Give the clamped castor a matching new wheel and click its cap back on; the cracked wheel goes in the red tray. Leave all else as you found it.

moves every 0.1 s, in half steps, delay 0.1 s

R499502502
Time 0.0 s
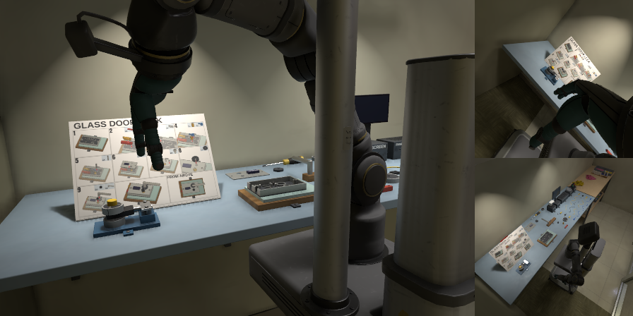C512 R471520349500600500458500591081t513490603i518589604m503590605e532486388

Rm500499500
Ri498500500m500484499
Ri496500500m500463488
Ri496500500m501453468
Ri497500500m502465463
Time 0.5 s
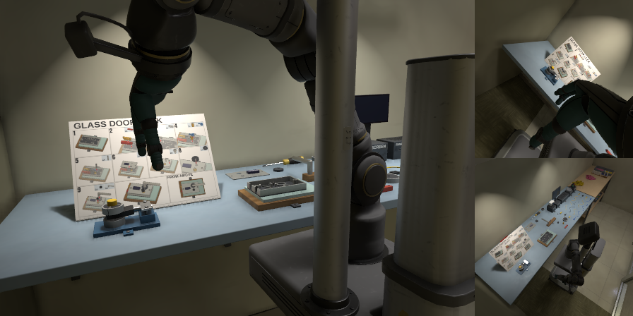C512 R471520349500600500458500591073t513490603i515589604m503561599e532486388

Rm501485474
hold
Rm500499495
Rm500500496
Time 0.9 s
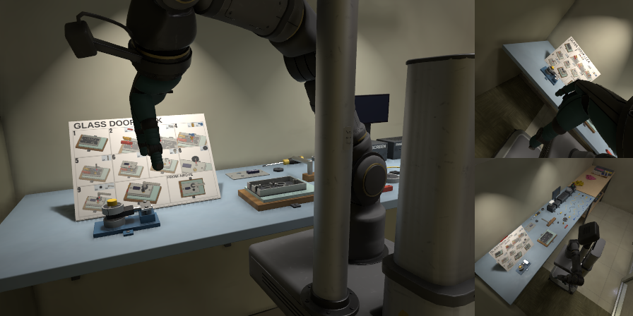C512 R471520349500600500458500591061t513490603i513589604m505537566e532486388

R495506513500496500500t500506501i500495501
R484512532500492500500t500509500i500490498
R467522561500486500500t500512495i500488493
R450532586500478500500t500513488i500487486
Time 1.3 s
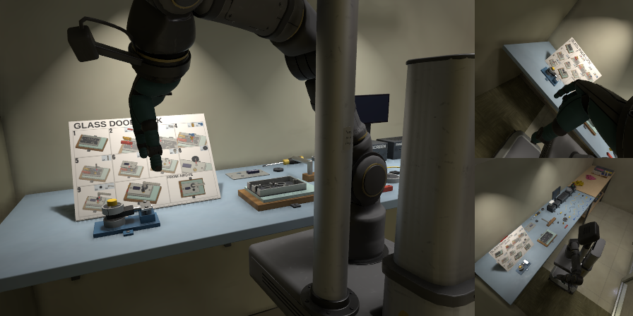C512 R470521352500600500456500590049t513497604i513580604m505537563e533485389

R438540607500472500500t500511491i499493494
R431544620500468500500t500511498i500490499m500500498
R429546625500468500500t500500497i500499497m501500500
R428546627500468500500t500502497i500500499
